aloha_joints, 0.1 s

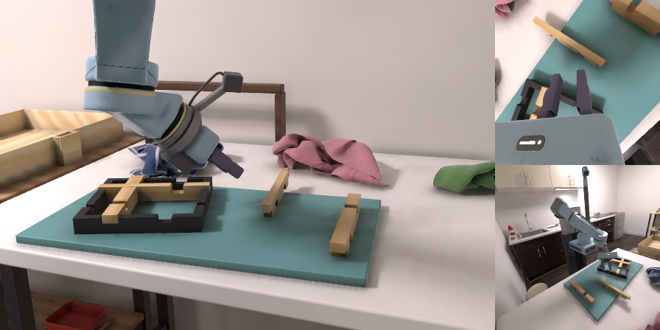R joints 68 55 61 124 -150 68 -82, 551 -268 81, 57 -49 -66, -64 -76 1, 24. Torso joints 499. Camera -95 -532 294, 90 33 -29, 34 -94 -3
[1.188, 0.966, 1.068, 2.156, -2.611, 1.192, -1.431, 0.33, 0.499]

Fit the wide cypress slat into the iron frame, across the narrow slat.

[1.328, 1.004, 1.096, 2.118, -2.638, 0.964, -1.533, 0.33, 0.499]
